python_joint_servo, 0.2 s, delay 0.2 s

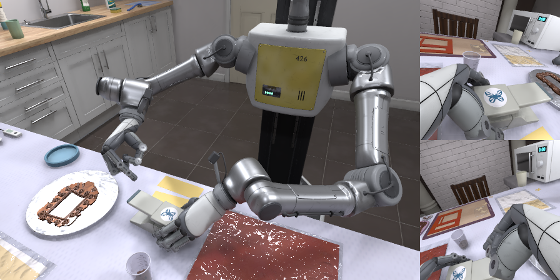R joints 33 59 -10 109 -126 64 -99, 670 -252 146, 36 65 -67, 88 -48 0, 0, tips 22 48 87, 19 52 134, 7 47 80, -11 43 71. L joints 54 19 -39 81 -132 51 -117, 682 -152 35, -6 -73 -68, -100 8 0, 77, tips 11 -4 134, 25 -97 135, 6 -98 135, -11 -98 131. Torso joints 549. Camera 1027 129 586, -74 -35 -57, -41 91 -3
right.servo_j([0.575, 1.027, -0.179, 1.906, -2.198, 1.119, -1.730])
right.gripper.move(0.000)
right.move_thumb(0.022, 0.048, 0.087)
right.move_index(0.019, 0.052, 0.134)
right.move_middle(0.007, 0.047, 0.080)
right.move_ring(-0.011, 0.043, 0.071)
left.servo_j([0.938, 0.335, -0.675, 1.405, -2.304, 0.887, -2.046])
left.gripper.move(0.077)
left.move_thumb(0.011, -0.004, 0.134)
left.move_index(0.025, -0.097, 0.135)
left.move_middle(0.006, -0.098, 0.135)
left.move_ring(-0.011, -0.098, 0.131)
torso.move(0.549)

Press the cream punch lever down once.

right.servo_j([0.549, 1.014, -0.186, 1.905, -2.219, 1.095, -1.735])
right.gripper.move(0.001)
right.move_thumb(0.023, 0.047, 0.086)
right.move_index(0.018, 0.052, 0.135)
right.move_middle(0.007, 0.047, 0.081)
left.servo_j([0.938, 0.334, -0.675, 1.404, -2.304, 0.887, -2.046])
left.gripper.move(0.063)
left.move_thumb(0.012, -0.012, 0.134)
left.move_index(0.025, -0.090, 0.135)
left.move_middle(0.006, -0.090, 0.135)
left.move_ring(-0.011, -0.090, 0.131)
